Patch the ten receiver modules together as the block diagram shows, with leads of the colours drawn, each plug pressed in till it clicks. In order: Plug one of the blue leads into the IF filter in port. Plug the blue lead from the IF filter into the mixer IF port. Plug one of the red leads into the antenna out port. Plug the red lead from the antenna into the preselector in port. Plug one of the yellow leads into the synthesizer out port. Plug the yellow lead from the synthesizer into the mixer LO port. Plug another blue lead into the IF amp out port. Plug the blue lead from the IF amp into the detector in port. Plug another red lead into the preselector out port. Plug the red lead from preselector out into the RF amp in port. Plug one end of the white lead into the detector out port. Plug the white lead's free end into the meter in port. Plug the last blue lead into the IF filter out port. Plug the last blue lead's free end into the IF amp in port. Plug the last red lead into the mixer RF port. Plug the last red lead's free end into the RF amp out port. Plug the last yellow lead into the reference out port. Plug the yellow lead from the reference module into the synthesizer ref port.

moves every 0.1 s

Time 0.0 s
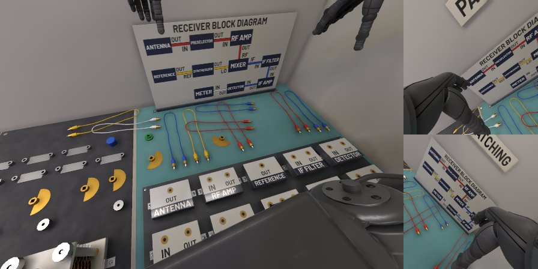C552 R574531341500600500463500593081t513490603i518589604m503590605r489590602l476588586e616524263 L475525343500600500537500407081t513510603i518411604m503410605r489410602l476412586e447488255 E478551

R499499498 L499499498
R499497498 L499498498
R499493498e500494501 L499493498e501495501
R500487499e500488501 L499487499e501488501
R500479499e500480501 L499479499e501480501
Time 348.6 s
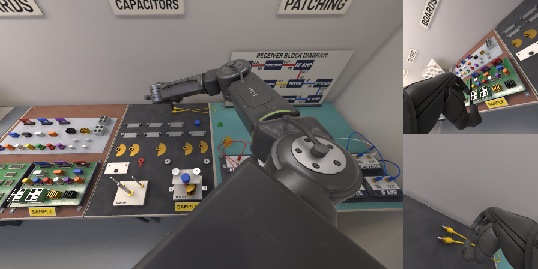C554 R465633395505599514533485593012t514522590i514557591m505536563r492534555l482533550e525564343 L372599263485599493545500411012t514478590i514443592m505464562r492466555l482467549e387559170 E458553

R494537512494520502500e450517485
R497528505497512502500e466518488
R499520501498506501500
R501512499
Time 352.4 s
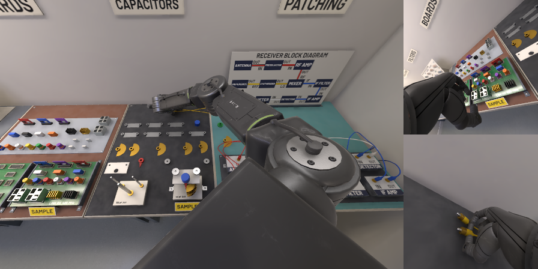C554 R463650398505599513536486592000t514530589i520548591m506536553r492534548l482533543e512574338 L372599263485599493545501411012t514478590i514443592m505464562r492466555l482467549e386559170 E458553

R501499495499496500500i498489493m500501499r500501499l500501499
R501499491498490501500
R501499486496482501500
R502499485495477501500t502512494i501487493r499501499l500501500
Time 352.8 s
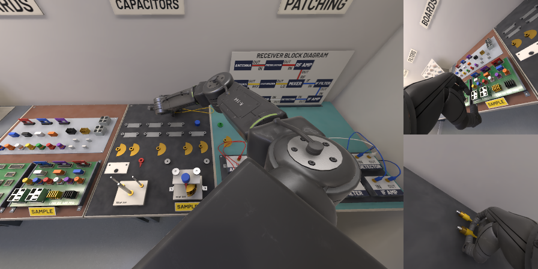C554 R463650395503599511524489596001t515530589i517548591m505537553r492535548l482534543e516572339 L372599263485599493545501411012t514478590i514443592m505464562r492466555l482467549e387559170 E458553

R502499486495478501500
R501499490496483501500t502514493i503485491
Rt502517490i504483488
Rt501513494i503487492
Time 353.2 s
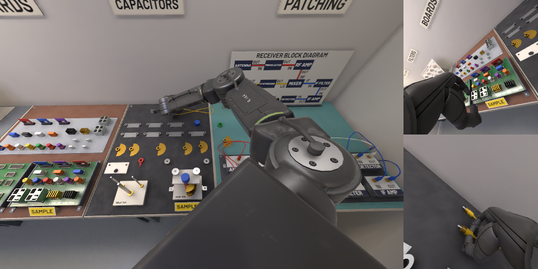C554 R462650392500600507506493600000t515530589i515548591m505537553r491536547l481535543e523570342 L372599263485599493545501411012t514478590i514443592m505464562r492466555l482467549e386559170 E458553

Rt501512494i502488493
hold
hold
hold
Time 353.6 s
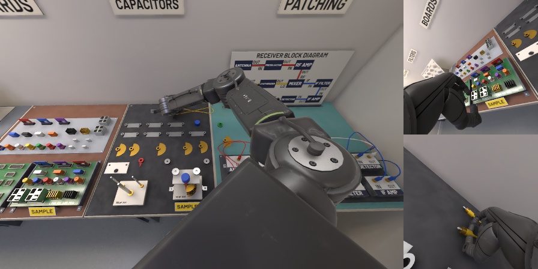C554 R462650392500600507506493600000t514530589i518548592m506537553r491536547l481535543e523570342 L372599263485599493545501411012t514478590i514443592m505464562r492466555l482467549e386559170 E458553

hold
Rt501506497i499493496
Rt501500500i500499500
Rt500499500i500501500
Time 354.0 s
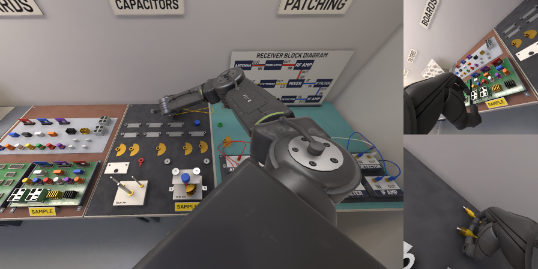C554 R462650392500600507506493600002t514528590i517549592m505537553r491536547l481535543e523570342 L372599263485599493545501411012t514478590i514443592m505464562r492466555l482467549e386559170 E458553

Rt500499500i501501500
Rt500498499i501502499
Rt500498500i501502500
Rt500493500i499508499m500499504r500499503l500499503
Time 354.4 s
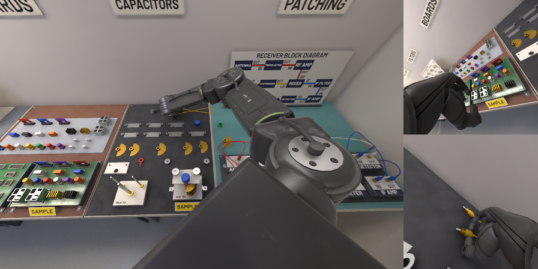C554 R462650392500600507506493600006t514526590i519551592m506537553r491536547l481535543e523570342 L372599263485599493545501411012t514478590i514443592m505464562r492466555l482467549e386559170 E458553

Rt500495501i498506500m500499506
Rt500498501i497504500m500499506r501498504l501498505
Rm500500505r500499504l501500503
R501498499i498500500m500500504r500499504l500500502
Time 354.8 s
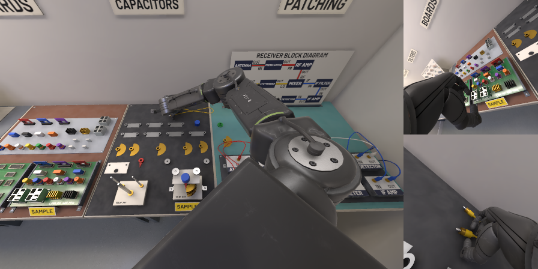C554 R462650392500600507506493600012t514522591i516557592m506536560r491534552l482534548e523570342 L372599263485599493545501411012t514478590i514443592m505464562r492466555l482467549e386559170 E458553

R501495499r500500503l500500501e497495501
R501490499499499500500l500500501
R501485500498498500500r500500501
R500483500497497500500r500500501l500500501
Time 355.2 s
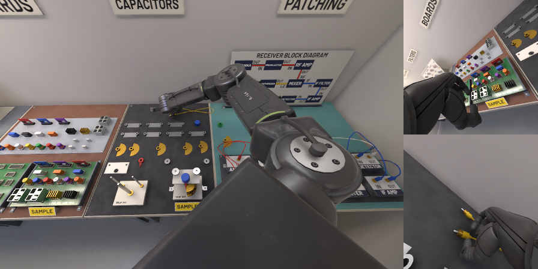C554 R462647392500600506504494600011t514522591i515557592m505536562r492534555l482534549e524567342 L372599263485599493545501411012t514478590i514443592m505464562r492466555l482467549e386559170 E458553

R499485500496496500500
R498489499496496500500
R499492500496496500500
R499495500497497500500
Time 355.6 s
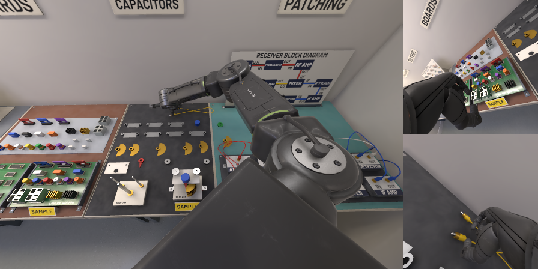C554 R462644392500600502500498600011t514522591i515557592m505536562r492534555l481533549e525565343 L372599263485599493545501411012t514478590i514443592m505464562r492466555l482467549e386559170 E458553

R500497500498498500500
hold
hold
hold
R500502499500490500500
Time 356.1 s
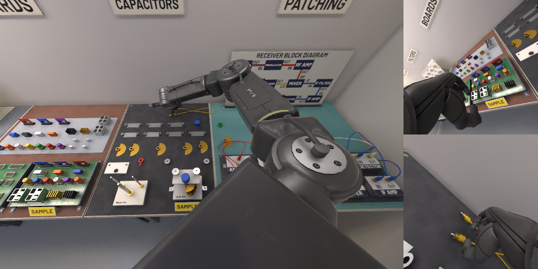C554 R461643392500600500499500600011t514522591i515557592m505536562r492534555l481533549e526565343 L372599263485599493545501411012t514478590i514443592m505464562r492466555l482467549e386559170 E458553

R499505500499482500500
R498508500499477500500
R498509500500479501500
R499510499500486501500
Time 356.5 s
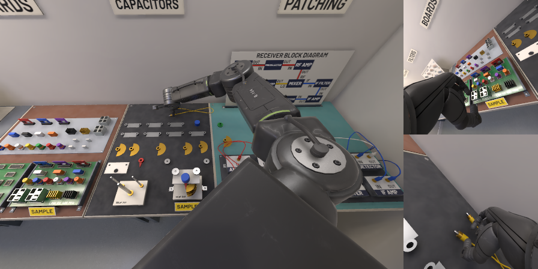C554 R461645392500600499477501597011t514522591i515557592m505536562r492534555l481533549e528566343 L372599263485599493545501411012t514478590i514443592m505464562r492466555l482467549e386559170 E458553

R500510499
R500509499
R500508499500499500500
R501506499
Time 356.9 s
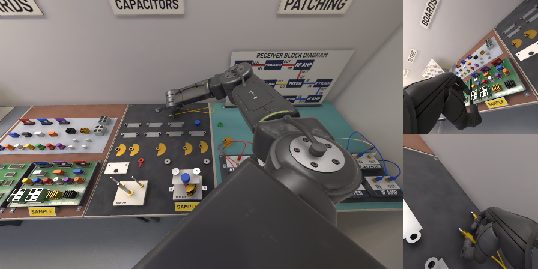C554 R460649392500600499471501596011t514522591i515557592m505536562r492534555l481533549e528567343 L372599263485599493545501411012t514478590i514443592m505464562r492466555l482467549e386559170 E458553

R501505499t500503500i500497500l501499501
Rt500505500i500495500
Ri500495500
Ri501495500
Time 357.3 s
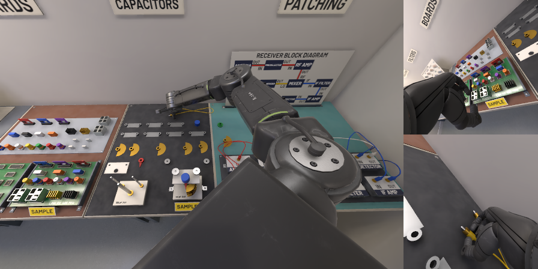C554 R460650392500600499471501596005t514526591i515552592m506536562r492534556l482532550e528568343 L372599263485599493545501411012t514478590i514443592m505464562r492466555l482467549e386559170 E458553

Ri501495500
Rt501501500i501495500
Rt501502498i501496498
Rt502513492i502488491m500500498r500500498l500500498
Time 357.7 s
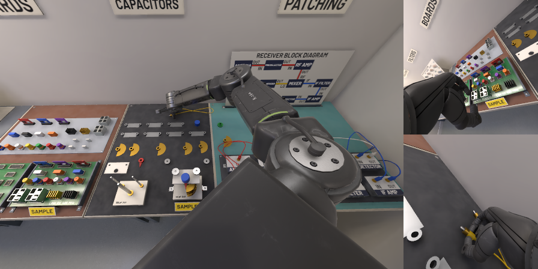C554 R460650392500600499471501596003t515527591i516548592m506536562r492534556l482532550e528568343 L372599263485599493545501411012t514478590i514443592m505464562r492466555l482467549e386559170 E458553

Rt503522485i504481484m500500497
Rt503523484i504479483r500500497l501500498
Rt504524485i504478484m500500497l501500498
Rr500500498
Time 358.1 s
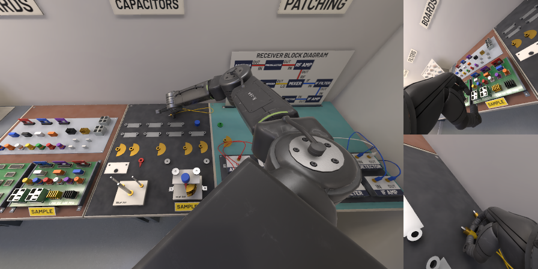C554 R460650392500600499471501596000t513530588i516547590m506536559r492534553l483533548e528568343 L372599263485599493545501411012t514478590i514443592m505464562r492466555l482467549e386559170 E458553

Ri505478483m500500497r500500498l500500498
Rt505523484i505478482r500500498l500500498
hold
Rt506523484m500500498r500500498l500501498
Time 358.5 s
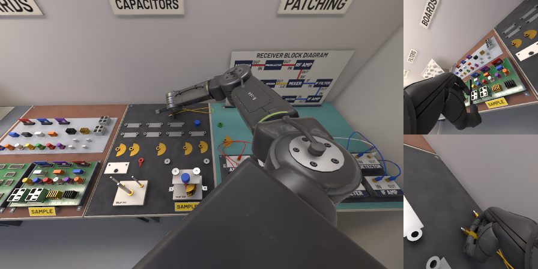C554 R460650392500600499471501596000t513530589i516547591m506536556r492533550l482533545e528568343 L372599263485599493545501411012t514478590i514443592m505464562r492466555l482467549e386559170 E458553

hold
R501497500t505520487i504480484m500500498r500501498e497496500
R501492500t504518490i504482487m500501498l500501499
R500483499t504516491i503484488
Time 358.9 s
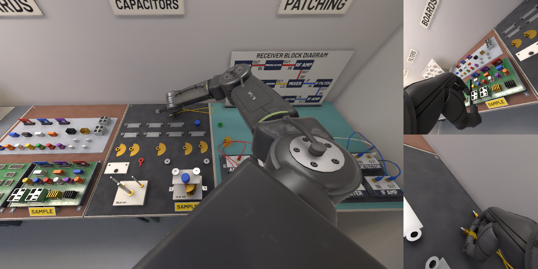C554 R460650392500600499471501596000t513530589i516547591m506537553r492534548l482534544e528567343 L372599263485599493545501411012t514478590i514443592m505464562r492466555l482467549e386559170 E458553

R500472498501498500500t504515492i503485490m500501499r500501499l500501499
R498457497505494502500t504514492
R495442495511489506500t504514493i503486491
R493428492520483510500t503513493i503487491r499501499e539473503
